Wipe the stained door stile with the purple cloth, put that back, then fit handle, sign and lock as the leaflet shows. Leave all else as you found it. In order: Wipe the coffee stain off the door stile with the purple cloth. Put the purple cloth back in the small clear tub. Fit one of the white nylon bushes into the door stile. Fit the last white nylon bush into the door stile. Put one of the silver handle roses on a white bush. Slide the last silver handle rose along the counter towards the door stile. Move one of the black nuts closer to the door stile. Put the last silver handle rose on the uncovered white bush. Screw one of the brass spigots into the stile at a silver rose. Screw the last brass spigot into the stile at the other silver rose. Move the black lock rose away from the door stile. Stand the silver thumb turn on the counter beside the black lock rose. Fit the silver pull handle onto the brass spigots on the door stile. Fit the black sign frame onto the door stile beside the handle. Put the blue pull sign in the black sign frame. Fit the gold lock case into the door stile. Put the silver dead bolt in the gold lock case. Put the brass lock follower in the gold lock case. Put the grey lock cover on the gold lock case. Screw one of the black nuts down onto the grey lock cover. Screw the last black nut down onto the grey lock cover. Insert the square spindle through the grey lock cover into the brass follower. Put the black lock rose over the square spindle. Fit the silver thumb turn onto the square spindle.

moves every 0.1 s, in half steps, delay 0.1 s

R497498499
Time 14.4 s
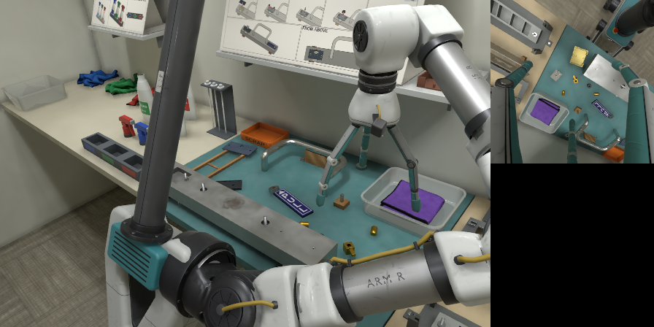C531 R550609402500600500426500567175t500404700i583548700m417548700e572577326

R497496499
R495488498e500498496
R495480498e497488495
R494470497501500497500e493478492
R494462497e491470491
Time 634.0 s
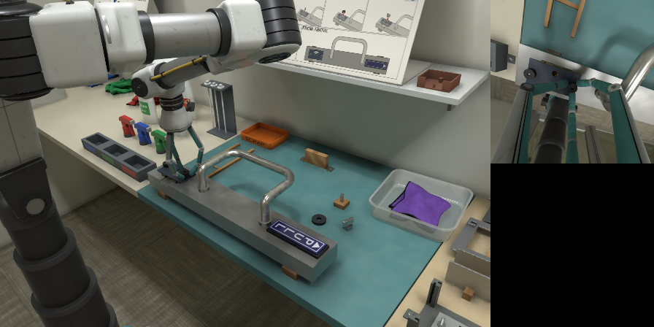C531 R447643481500600500557500418017t500485698i513508698m487507699e506535421

Rt500512496i485491494m516491494
Rt500513496i483490494m517490493
R498498501502506499500i483490494m517490493
R498498501500544500500t500512496i483490493m518491493e502508495
R498498501500586500500t500513496
R498498501500620500500t500513495i482490492m518491492
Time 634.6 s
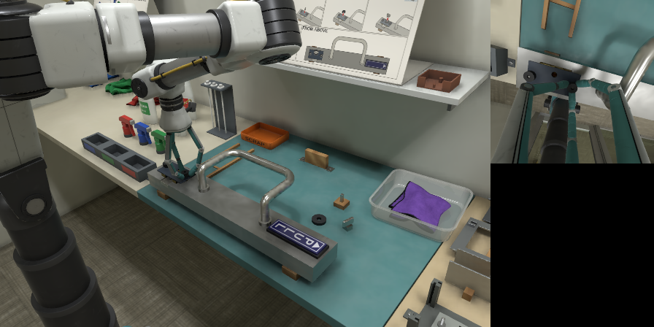C531 R447643481500600500547500412015t500486698i513507699m488507699e506536421

R498498501499634498500i481490492m518490492
R499498498499638498500
R499498498499640498500
R499498498500640500500e501536481
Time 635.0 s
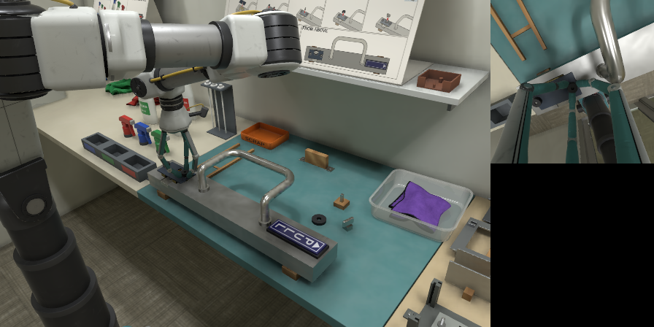C531 R447643481500600500466500406015t500486698i513507699m488507699e507543418

R497498499500640500500
R497498499500640500500
R497498499500640500500
R497498499500640500500
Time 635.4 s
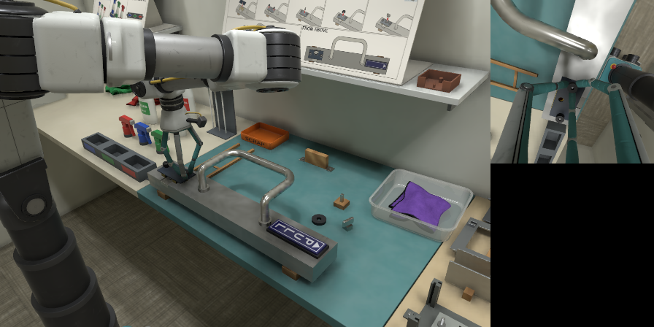C531 R447643481500600500414500449015t500486698i513507699m488507699e507548416

R497498499499640498500
R496498497499640498500e495538482
R496496497499640498500
R496496497500640500500
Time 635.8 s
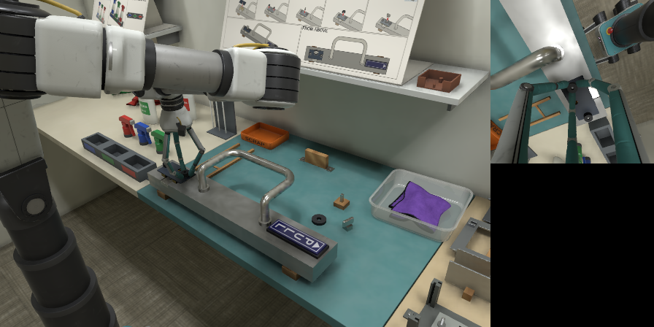C531 R447643481500600500407500536015t500486698i513507699m488507699e505556412

R496498497500640500500
R497498499500640500500
R496496500500640500500e489540483
R496496500500640500500
